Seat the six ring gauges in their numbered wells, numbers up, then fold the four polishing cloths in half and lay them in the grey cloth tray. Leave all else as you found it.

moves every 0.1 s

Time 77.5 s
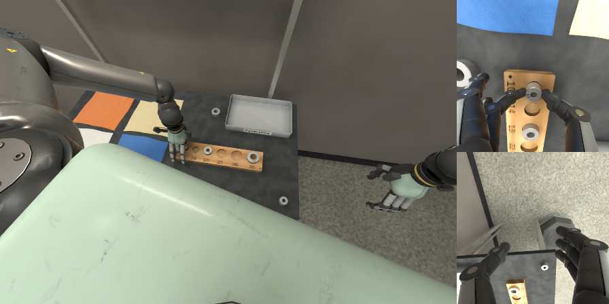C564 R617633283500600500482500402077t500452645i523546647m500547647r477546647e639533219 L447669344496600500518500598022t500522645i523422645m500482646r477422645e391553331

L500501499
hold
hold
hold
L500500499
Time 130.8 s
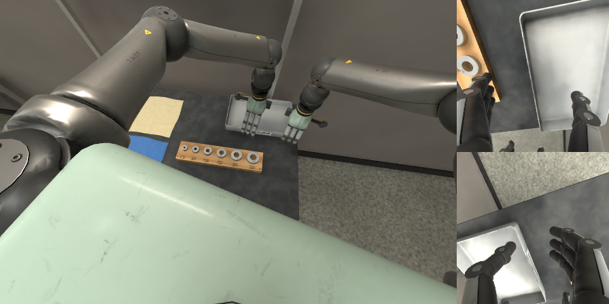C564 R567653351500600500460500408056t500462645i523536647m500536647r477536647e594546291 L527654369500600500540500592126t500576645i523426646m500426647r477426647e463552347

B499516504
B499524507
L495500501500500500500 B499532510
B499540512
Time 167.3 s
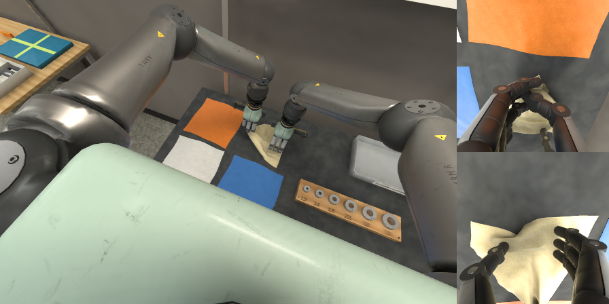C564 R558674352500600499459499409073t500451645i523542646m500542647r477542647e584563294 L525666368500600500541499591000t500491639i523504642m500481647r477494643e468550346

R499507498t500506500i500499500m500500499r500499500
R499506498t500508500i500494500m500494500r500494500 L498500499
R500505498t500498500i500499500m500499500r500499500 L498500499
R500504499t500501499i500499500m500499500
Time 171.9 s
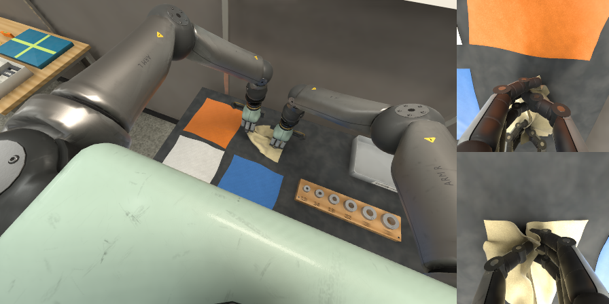C564 R558678352499600499459499409000t500492643i523502644m500510647r477501644e582566295 L524667369500600500541499591000t500491639i523504642m500481647r477494643e467550347

Rm500490497 L499499499
Ri500499500
Rr500498500
Rt500508496
hold
Ri500499499
Rr500499499
hold
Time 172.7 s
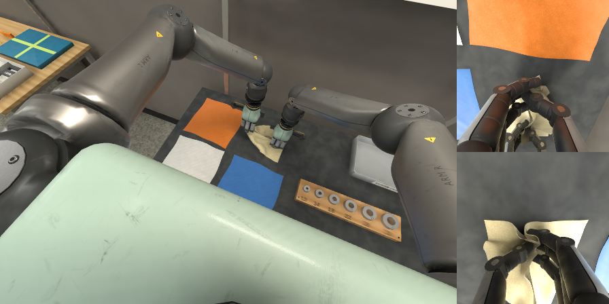C564 R558678352499600499459499409000t500493643i523500644m500510647r477500644e582566295 L524667369500600500541499591000t500491639i523504642m500481647r477494643e467550347

R500500499
R500498499
R501495498e500495502
R501492498t500508496m500489496
R501490498
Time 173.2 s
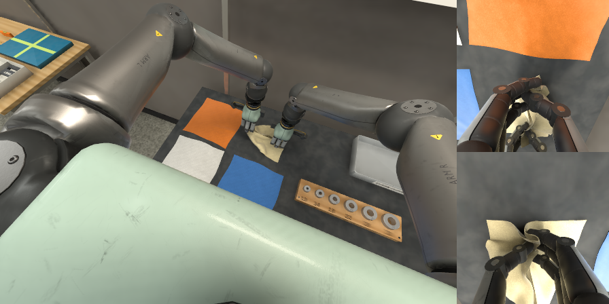C564 R558675352500600499459499409000t500493643i523500643m500510647r477499644e583563294 L524666368500600500541500591000t500491639i523504642m500481647r477494643e466550346

R502488499
R502487498
R502485498
R502483499 L500499499
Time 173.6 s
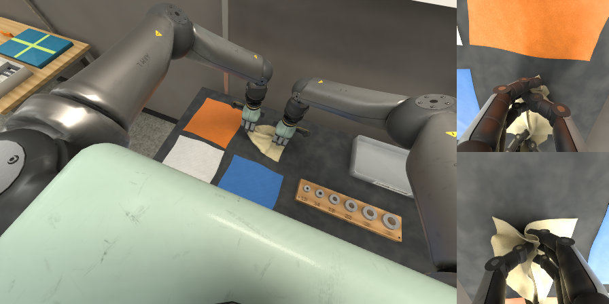C564 R559670352500600499459499409000t500493643i523500643m500510647r477499644e586559294 L524666369500600500541499591000t500491639i523504642m500481647r477494643e466550347

R501482498 L500497499
R501481498 L500490498
R501480499 L500483498
R501480498 L500480499
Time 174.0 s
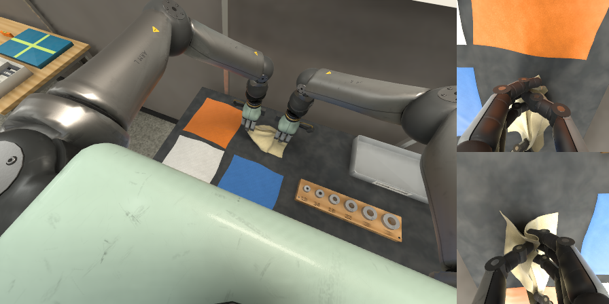C564 R559662352499600499459499409000t500493643i523500643m500510647r477499644e589554294 L524662368500600500541499591000t500491639i523504642m500481647r477494643e465547347

R501481498 L499481499
R501482499 L499481498e500486500
R500481499 L500481499
R500480499 L500480499
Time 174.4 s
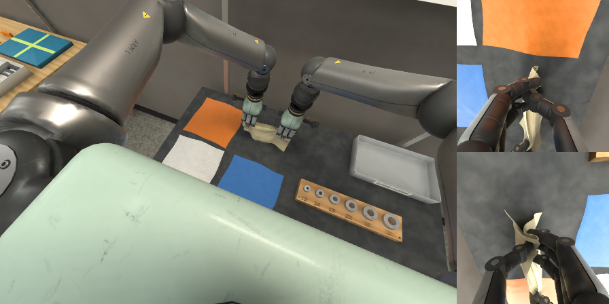C564 R560654352499600499459499409000t500493643i523500643m500510647r477499644e591549293 L524654369500600501541499591000t500491639i523504642m500481647r477494643e464541347

R500480499501500499500 L500480498499500501500
R500481498 L499481499
R500481499500500500500 L499482499500500500500
R501483499 L499482499
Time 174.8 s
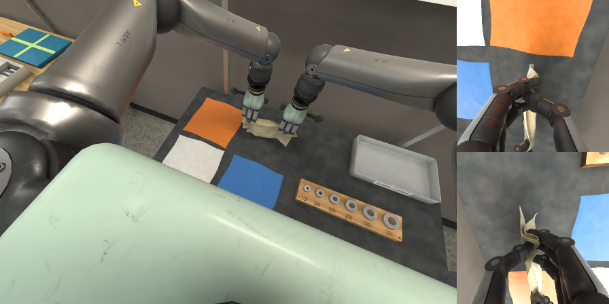C564 R560645352500600500459500409000t500493643i523500643m500510647r477499644e593544292 L524646369500600500541500591000t500491639i523504642m500481647r477494643e462536347

R500485499 L500484498
R500487499 L501487499
R500489498 L500489499
R500492498 L499492499
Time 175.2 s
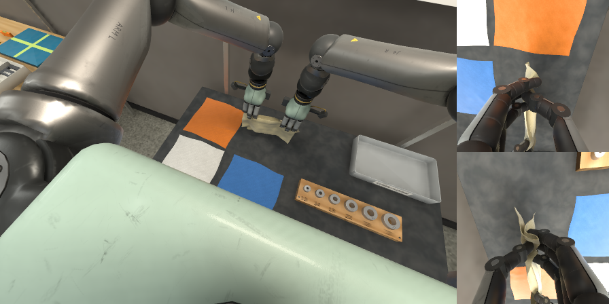C564 R560640352500600500459500409000t500493643i523500643m500510647r477499644e593541292 L524640368500600500541500591000t500491639i523504642m500481647r477494643e461532347

R500494499 L499494499
R500496499
L500498498
R500499499
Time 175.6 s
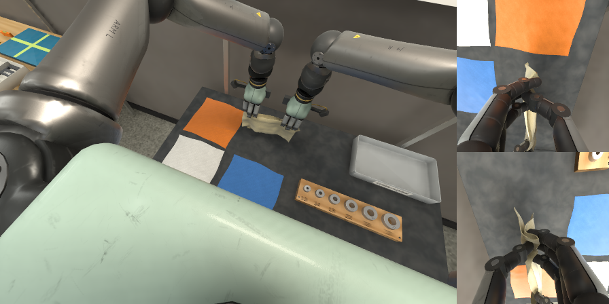C564 R560638352500600500459500409000t500493643i523500643m500510647r477499644e594540292 L524638368500600500541500591000t500491639i523504642m500481647r477494643e461531347

hold
hold
hold
hold
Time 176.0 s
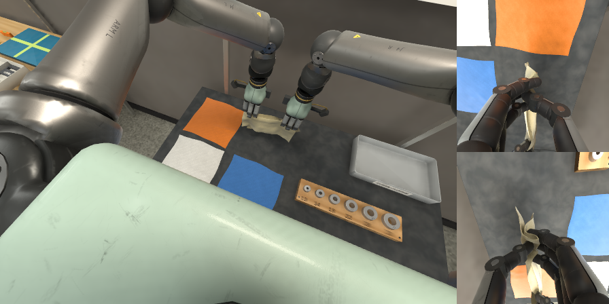C564 R560638352500600500459500409000t500493643i523500643m500510647r477499644e593540292 L524638368500600500541500591000t500491639i523504642m500481647r477494643e461531347

hold
hold
hold
hold
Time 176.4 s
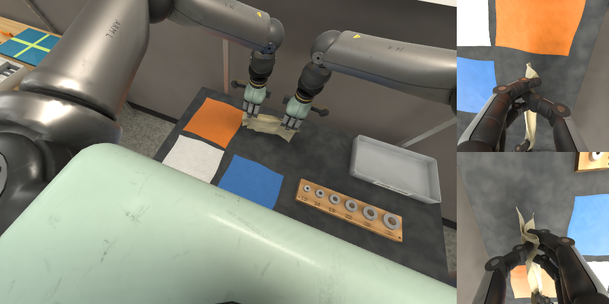C564 R560638352500600500459500409000t500493643i523500643m500510647r477499644e594540292 L524638368500600500541500591000t500491639i523504642m500481647r477494643e461531347

hold
hold
hold
hold
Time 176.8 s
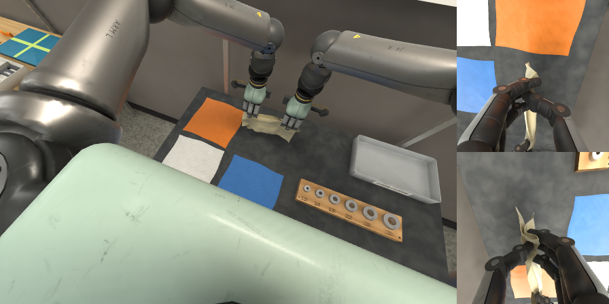C564 R560638352500600500459500409000t500493643i523500643m500510647r477499644e593540292 L524638368500600500541500591000t500491639i523504642m500481647r477494643e461531347

hold
hold
hold
R500495499502499500500 L499495498501499499500
